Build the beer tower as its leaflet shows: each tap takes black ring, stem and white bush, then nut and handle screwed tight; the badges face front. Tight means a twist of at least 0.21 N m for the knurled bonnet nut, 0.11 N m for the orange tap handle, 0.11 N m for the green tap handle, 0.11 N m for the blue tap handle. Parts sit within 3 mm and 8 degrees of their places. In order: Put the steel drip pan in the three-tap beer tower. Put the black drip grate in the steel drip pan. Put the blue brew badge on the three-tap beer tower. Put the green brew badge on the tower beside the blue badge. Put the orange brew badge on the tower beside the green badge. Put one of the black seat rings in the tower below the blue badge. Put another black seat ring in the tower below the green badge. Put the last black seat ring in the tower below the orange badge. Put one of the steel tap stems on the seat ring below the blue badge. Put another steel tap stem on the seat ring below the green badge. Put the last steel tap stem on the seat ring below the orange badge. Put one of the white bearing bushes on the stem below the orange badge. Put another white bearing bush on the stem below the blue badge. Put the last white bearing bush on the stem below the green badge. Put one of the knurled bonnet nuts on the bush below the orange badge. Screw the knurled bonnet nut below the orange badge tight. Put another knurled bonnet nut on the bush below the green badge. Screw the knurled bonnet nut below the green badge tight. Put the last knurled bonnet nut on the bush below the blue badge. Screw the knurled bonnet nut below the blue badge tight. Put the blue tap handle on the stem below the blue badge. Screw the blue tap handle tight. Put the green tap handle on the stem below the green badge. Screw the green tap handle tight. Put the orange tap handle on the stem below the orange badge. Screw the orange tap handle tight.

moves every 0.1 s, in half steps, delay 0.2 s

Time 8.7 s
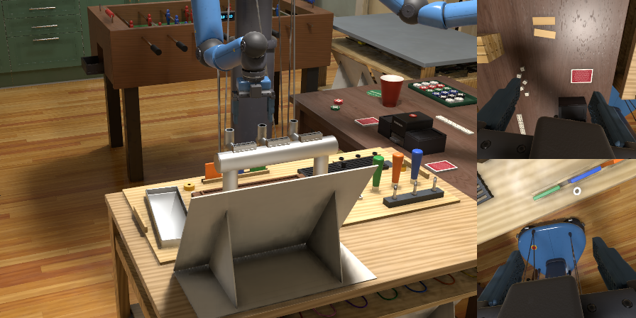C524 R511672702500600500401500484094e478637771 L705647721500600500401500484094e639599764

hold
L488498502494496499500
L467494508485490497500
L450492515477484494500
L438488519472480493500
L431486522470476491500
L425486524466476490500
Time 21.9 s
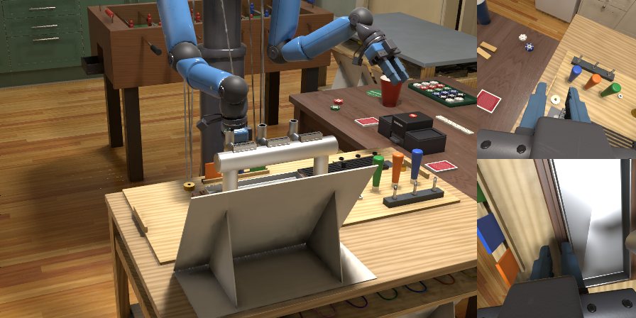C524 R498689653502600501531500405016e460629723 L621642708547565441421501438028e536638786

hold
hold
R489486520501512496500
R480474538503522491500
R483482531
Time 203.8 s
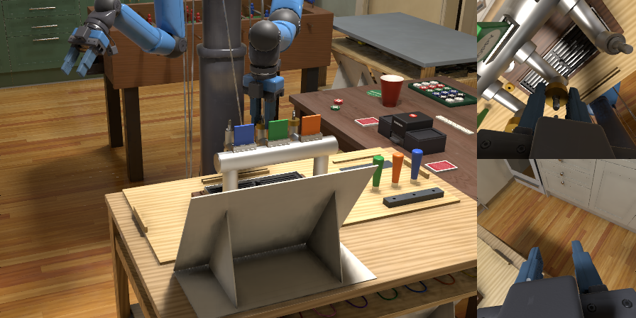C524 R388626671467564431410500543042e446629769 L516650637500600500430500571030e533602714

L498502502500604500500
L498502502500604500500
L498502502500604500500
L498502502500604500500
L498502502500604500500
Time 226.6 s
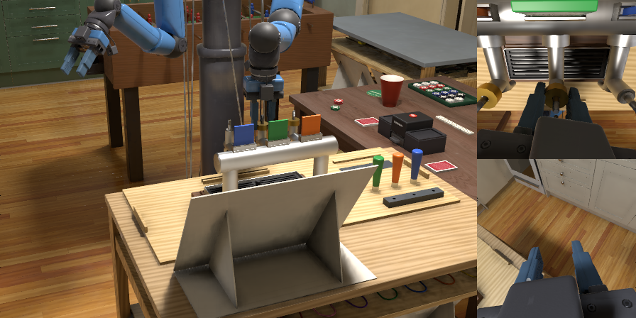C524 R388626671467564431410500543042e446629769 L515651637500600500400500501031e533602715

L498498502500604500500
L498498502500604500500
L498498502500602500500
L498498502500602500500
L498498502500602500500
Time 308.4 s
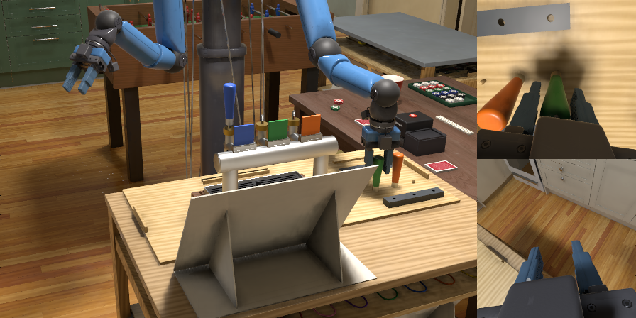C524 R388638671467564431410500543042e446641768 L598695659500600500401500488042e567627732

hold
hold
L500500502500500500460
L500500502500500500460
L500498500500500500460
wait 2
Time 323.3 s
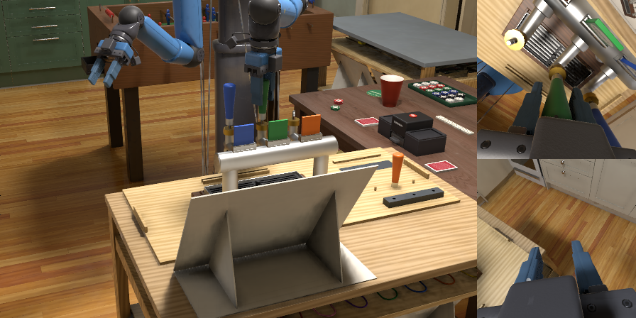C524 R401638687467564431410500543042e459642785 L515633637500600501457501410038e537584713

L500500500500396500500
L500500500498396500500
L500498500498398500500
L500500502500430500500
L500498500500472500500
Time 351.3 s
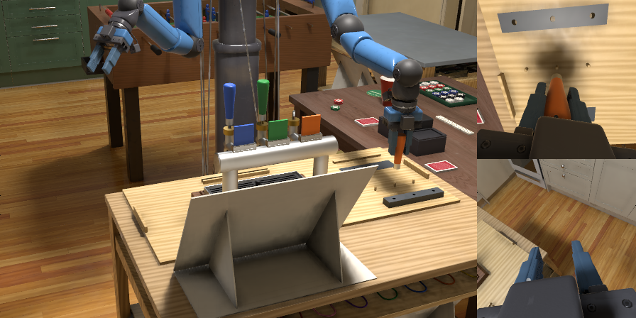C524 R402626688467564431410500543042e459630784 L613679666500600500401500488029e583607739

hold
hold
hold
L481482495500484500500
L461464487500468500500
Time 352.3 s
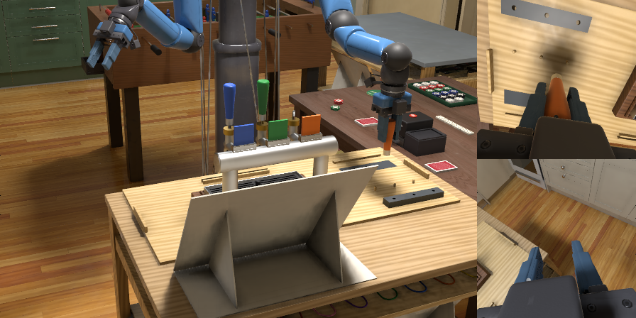C524 R402625688467564431410500543042e459629785 L600666661501600500413500451029e576607738

L431434476502446500500
L431434476502448500500
L429434476500450502500
L429434476498454502500
L427436478500454500500
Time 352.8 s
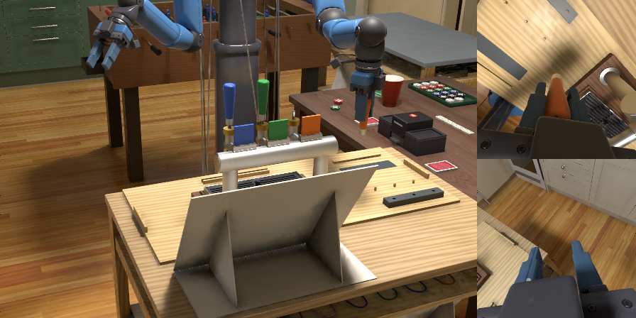C524 R402625687467564431410500543042e459629785 L580647654501600500449501414029e568603731

L423442479500452500500
L417448480500452500500
L412462483500450500500
L410476484500448500500
L417486488500452502500
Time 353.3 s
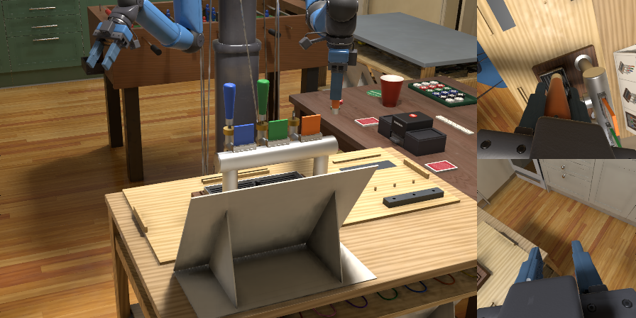C524 R402625688467564431410500543042e459629785 L559632649500600500492500400029e558596724

L428494493498460502500
L444500494498468500500
L461500497500478500500
L475498498500486500500
L486498499500492500500
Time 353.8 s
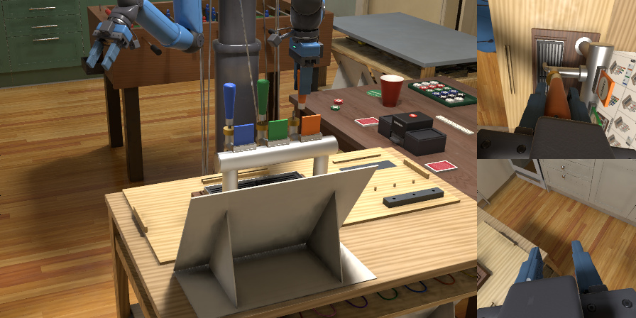C524 R401625687467564431410500543042e459629785 L539630646500600500530500405029e550592722

hold
L498500500
hold
hold
hold
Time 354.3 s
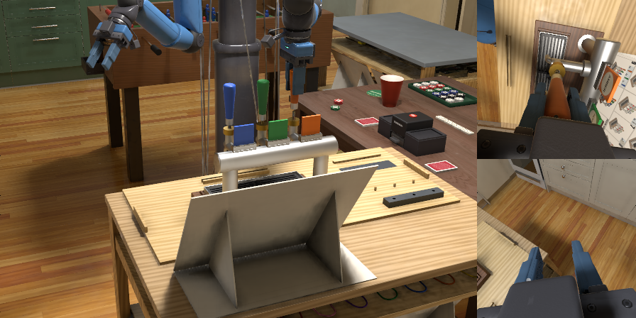C524 R401625687467564431410500543042e459629785 L536630646500600500535500406029e549591722

L500500500
L500506500
L500510500
L500510500
L500508500
L500510500
L500510502
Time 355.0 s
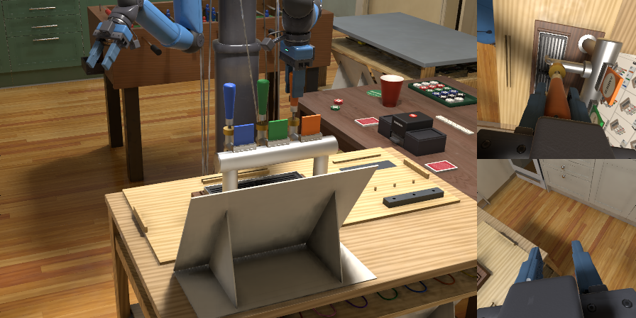C524 R401625687467564431410500543042e459629785 L536632645500600500535500406029e549592722

hold
hold
L500500500500542500500
L500500500500586500500
L500500500500602500500
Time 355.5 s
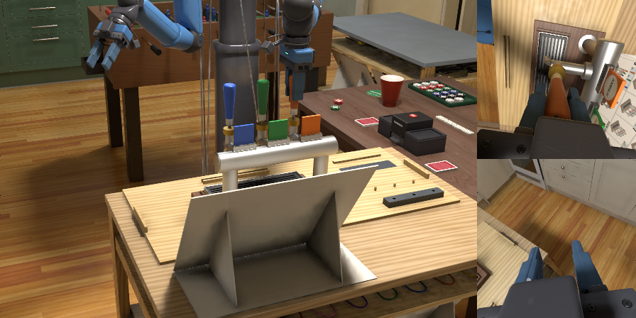C524 R401625687467564431410500543042e459629785 L536633646500600500531500405029e549592722

L498500500500602500500
L498500500500602500500
L500500500500602502500
L500500502500604502500
L498500502500604500500
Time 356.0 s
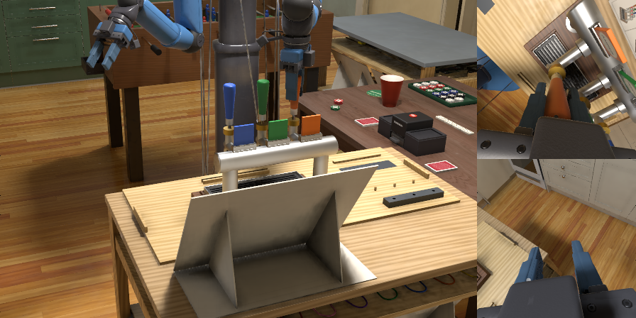C524 R402625688467564431410500543042e459629785 L536633646500600500440500420029e549592723

L498500500500602500500
L498500500500602500500
L498500500500604500500
L498500500500604500500
L498500500500602500500
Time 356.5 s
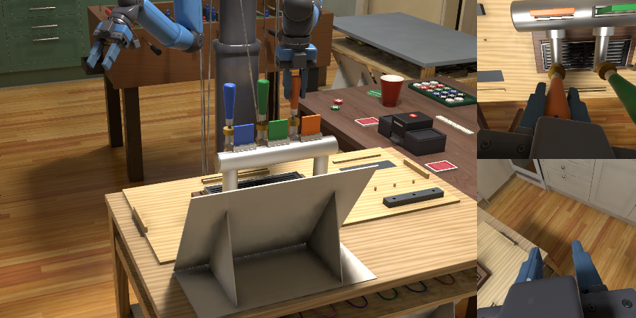C524 R402625688467564431410500543042e459629785 L536633646500600500400500506029e549592723

L498500500500602500500
L498500502500602500500
L498500502500604500500
L498500502500604500500
L498500502500602500500
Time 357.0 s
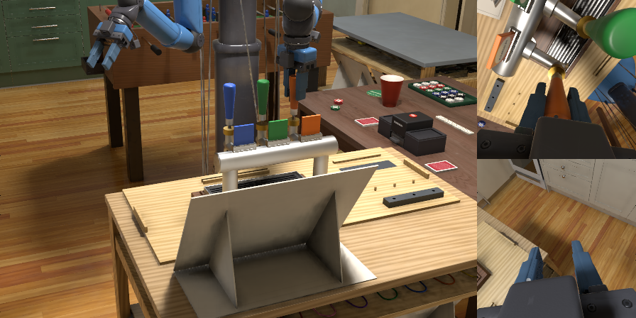C524 R402625687467564431410500543042e459629785 L537633646500600500449501586029e549593723

L498500502500602500500
L498500502500604500500
L498500502500604500500
L498500502500602500500
L498500502500602500500
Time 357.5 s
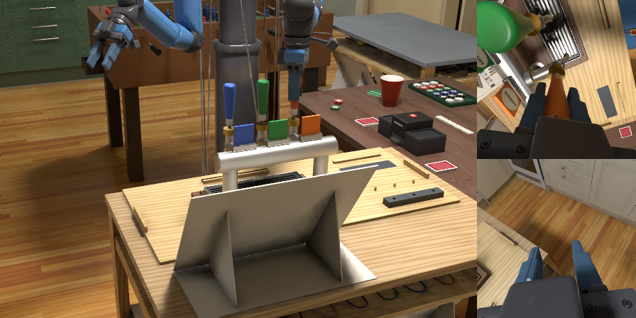C524 R402625687467564431410500543042e459629785 L537633645500600499544500590029e549593723

L498500502500596500500
L498500502500560500500
hold
hold
hold
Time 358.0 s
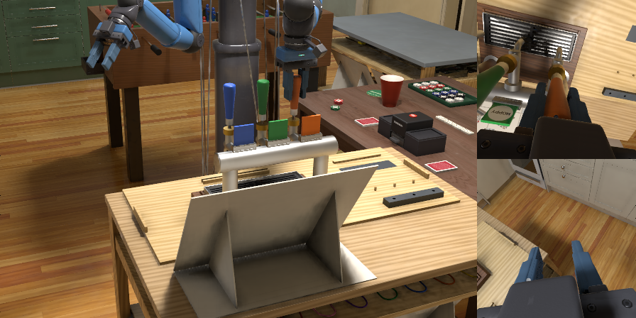C524 R401625687467564431410500543042e459629785 L536633645500600500593500536029e549592723

L500500502500500500510
L500500502500500500509
hold
L500500502
L500500502500474500500
L500500500500432500500
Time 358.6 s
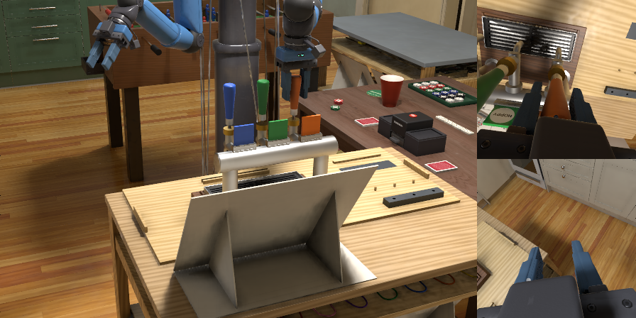C524 R401625688467564431410500543042e459629785 L536634646500600500593500535038e549593723

L500500500500404500500
L500498500500396500500
L500498500500396500500
L500500500500396500500
L500500502500394500500
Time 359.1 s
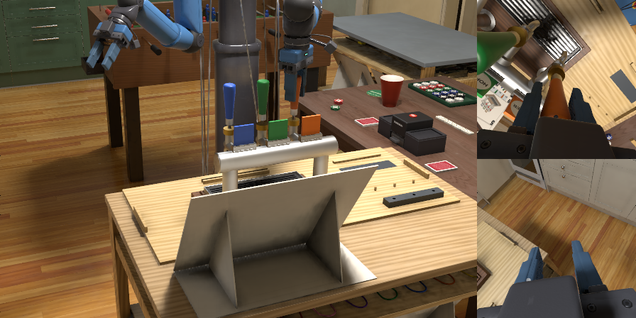C524 R401625687467564431410500543042e459629785 L536634646500600500536500593038e549593723

L500498502500394500500
L498500500500394500500
L498500500500394500500
L500498500500394500500
L500498500500396500500
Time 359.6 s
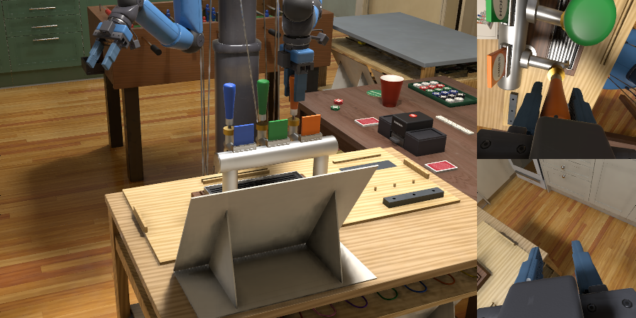C524 R401625687467564431410500543042e459629785 L536634646500600500440500580038e549593723

L500500500500396500500
L500500502500394500500
L500500502500394500500
L500500500500394500500
L500498500500394500500
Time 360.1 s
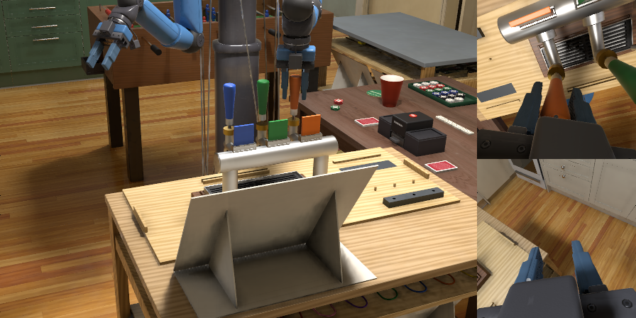C524 R401625687467564431410500543042e459629785 L536634646501600500400501492038e549592723

L500498500500396500500
L500500500498396500500
L500500500498394500500
L500500502500394500500
L500498500500394500500
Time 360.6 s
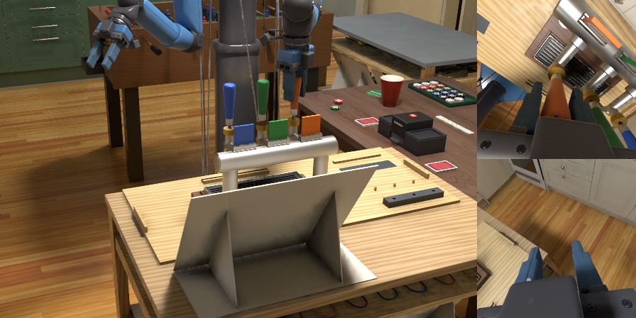C524 R401625687467564431410500543042e459629785 L536634646500600500453500412038e549592723

L500498500500394500500
L500500500500396500500
L500500500500396500500
L500500500498394500500
L500500502498418500500
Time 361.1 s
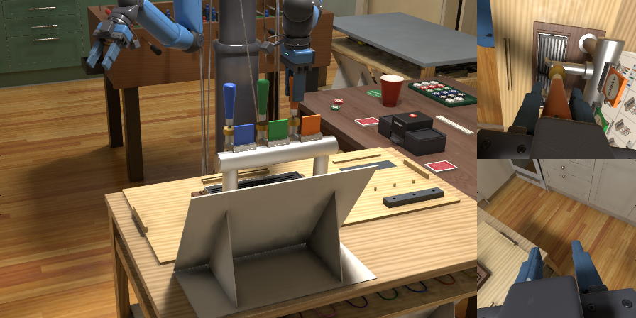C524 R401625687467564431410500543042e459629785 L536634646500600500549500413038e549592722

L500500502500462500500
hold
L500498500500500500500
hold
L500500500500500500485
hold
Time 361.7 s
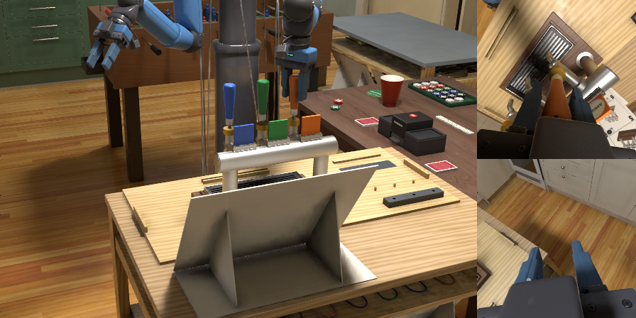C524 R401625687467564431410500543042e459629785 L536634646500600500578500437038e549593723

hold
hold
hold
hold
hold
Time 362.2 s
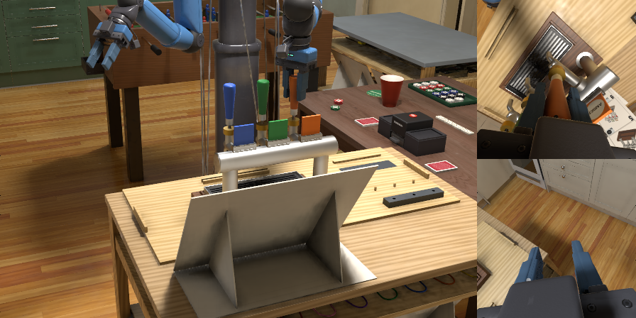C524 R402625687467564431410500543042e459629785 L536634646500600500578500437029e549592723

L498498500500500500492
L498498500500524500500
L498498502500566500500
L500498502500596500500
L498498502500604500500
L498498502500606500500
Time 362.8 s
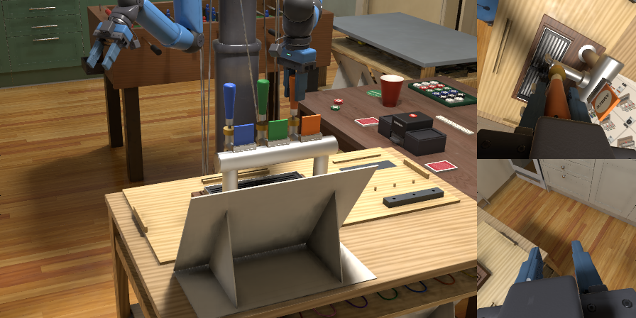C524 R402625687467564431410500543042e459629785 L536634646500600500544500410029e549592723

L498498500500606500500
L498498500500606500500
L498498502500606500500
L498498502500606500500
L498498502500606500500
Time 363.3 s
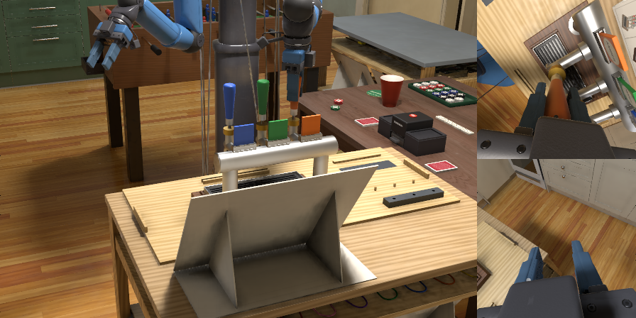C524 R402625687467564431410500543042e459629785 L536634646500600500448500415029e549592723

L498498502500606500500
L498498502500604500500
L498498502500604500500
L498498502500606500500
L498498502500606500500
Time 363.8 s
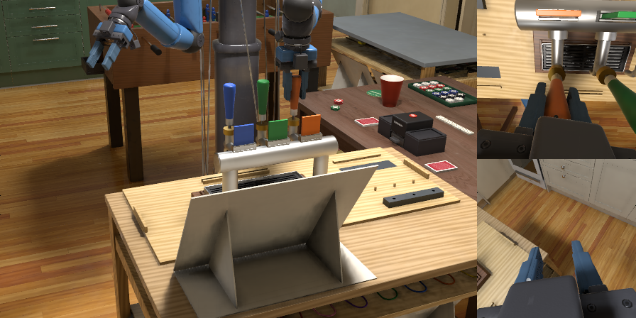C524 R402625687467564431410500543042e459629785 L536634646500600500400500498029e549592723

L498498502500606500500
L498498502500606500500
L498498502500606500500
L498498502500606500500
L498498502500606500500
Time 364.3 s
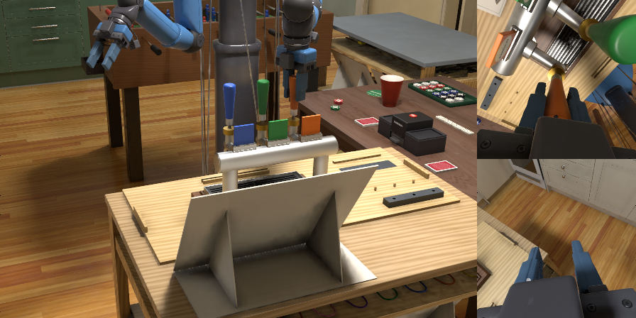C524 R402625687467564431410500543042e459629785 L536634646501600500446501584029e549593723

L498498502500606500500
L498498502500606500500
L498498502500604500500
L500498502500604500500
L500498502500606500500
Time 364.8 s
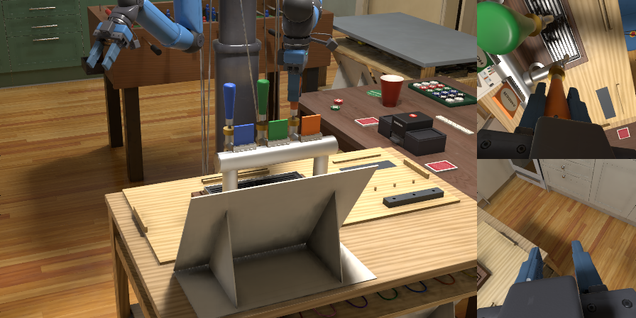C524 R402625687467564431410500543042e459629785 L536634646500600500542500591029e549593723

L498498502500606500500
L498498502500582500500
L498498502500540500500
hold
hold
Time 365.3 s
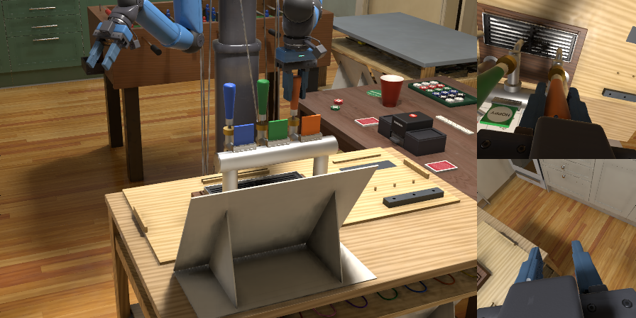C524 R402625687467564431410500543042e459629785 L536634646500600500593500536029e549593723

L500498502500498500510
L500498502500500500509
L500498502500500500500
hold
L500500500500492500500
L500500500500454500500
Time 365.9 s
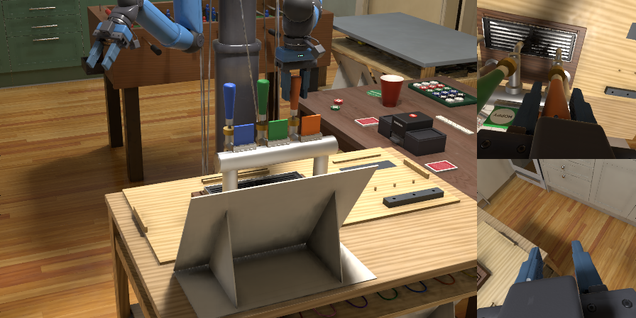C524 R401625688467564431410500543042e459629785 L536634646500600500594500535038e549593723

L500500500500416500500
L500500500500398500500
L500500500500396500500
L500498500500396500500
L500498500500394500500
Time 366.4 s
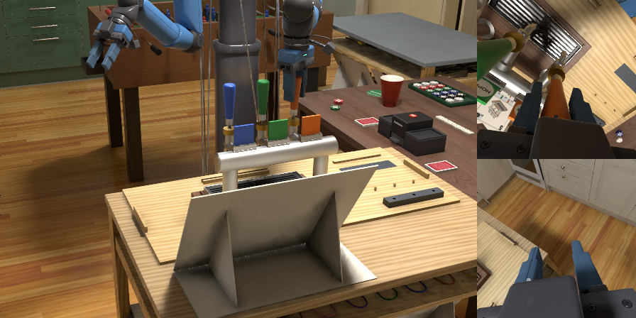C524 R401625687467564431410500543042e459629785 L536634646500600500546500589038e549593723

L500500500500394500500
L500500500500394500500
L500498502500394500500
L500498502500394500500
L500500500500394500500
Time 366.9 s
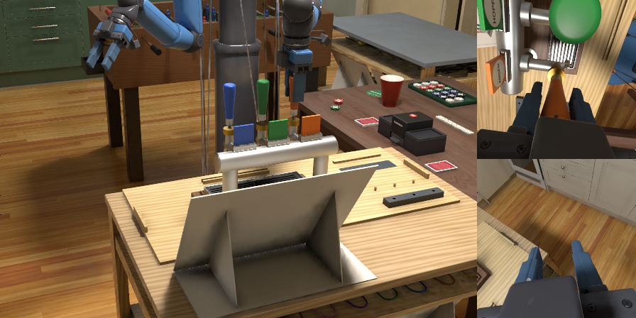C524 R401625687467564431410500543042e459629785 L536634646500600500449500586038e549593723

L500500500500396500500
L500500500500396500500
L500500500500394502500
L500498500500394502500
L500498502500394500500
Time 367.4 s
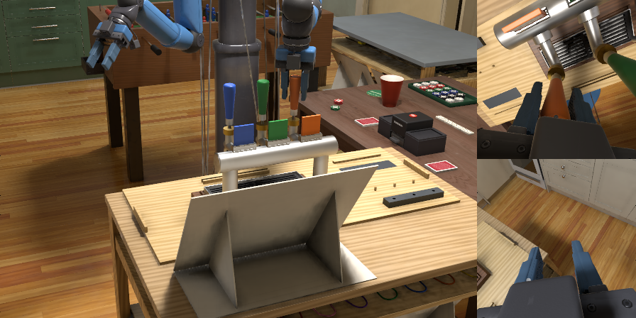C524 R401625688467564431410500543042e459629785 L536634646500600500400500503038e549592723

L500500502500394500500
L500500500500396500500
L500498500500396500500
L500498500500394500500
L500500500500394500500
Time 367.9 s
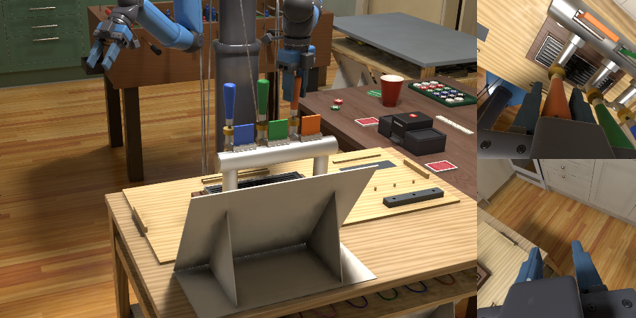C524 R401625688467564431410500543042e459629785 L536634646500600500444500417038e549592723

L500500500500394500500
L500500500500394500500
L500500500500396500500
L500498500500396500500
L500498502500402500500
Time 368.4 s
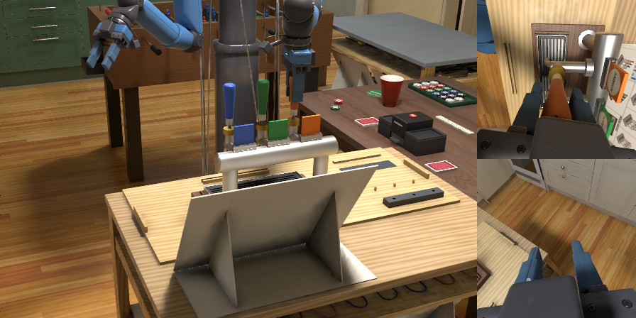C524 R401625687467564431410500543042e459629785 L536634646500600500540500408038e549592723

L500500502500438500500
L500500500
hold
hold
L500500502500500500485
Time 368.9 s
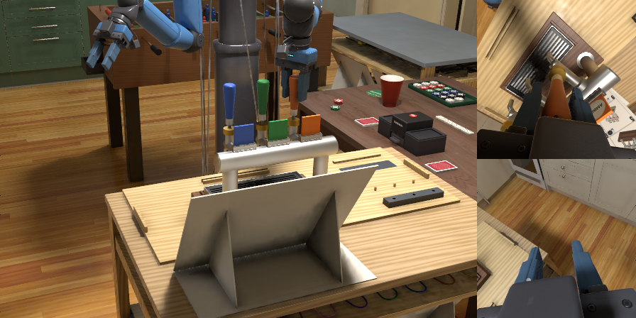C524 R401625688467564431410500543042e459629785 L536634646500600500578501437038e549592723

hold
hold
hold
hold
hold
L498500500500508498500
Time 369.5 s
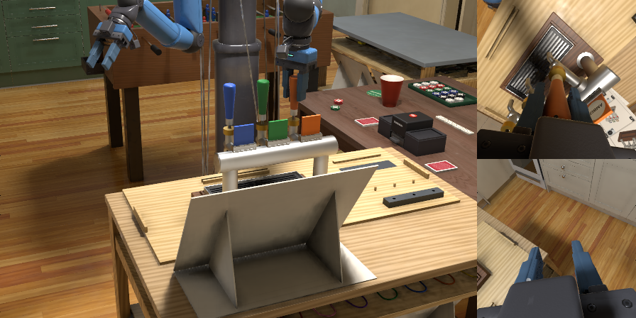C524 R402625687467564431410500543042e459629785 L536634646499600500578501437029e549592723

L498500500500544500492
L500500500498584500500
L498500500498604500500
L498500500500606500500
L498500500500606500500
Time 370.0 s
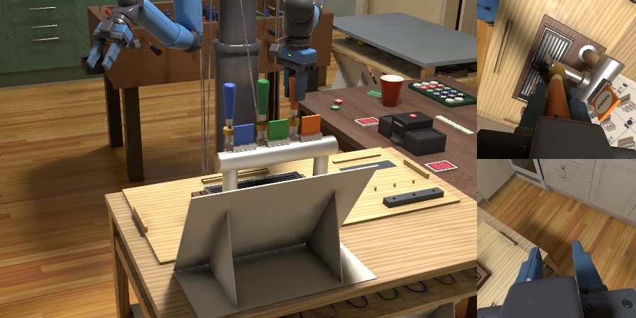C524 R402625687467564431410500543042e459629785 L536634646500600500544500410029e549592723

L498500500498604500500
L498500500498604500500
L498500500500606500500
L498500500500606500500
L498500502498606500500
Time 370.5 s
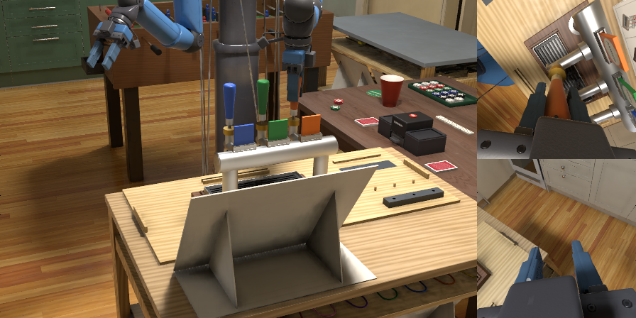C524 R402625687467564431410500543042e459629785 L536634646500600501439501421029e549592722

L498500502498606500500
L498500500500606500500
L498500502500606500500
L498500502500606502500
L498500502500606502500
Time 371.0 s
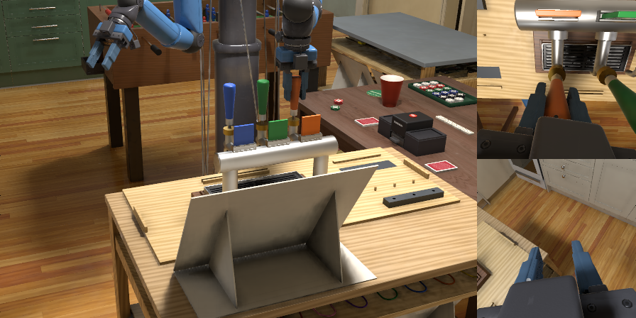C524 R402625687467564431410500543042e459629785 L536634646501600500400501499029e549592723

L498500502500606502500
L498500502500606500500
L498500502500604500500
L498500502500604502500
L500500502502606502500
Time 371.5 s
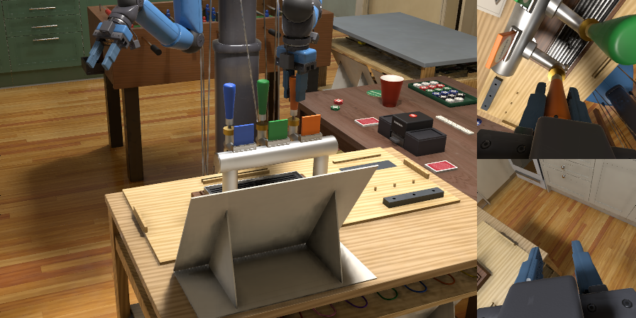C524 R402625687467564431410500543042e459629785 L536634646501600499454501589029e549593723

L500500502502606500500
L500500502500606500500
L500500502500606500500
L500500502500606500500
L500500502500606500500
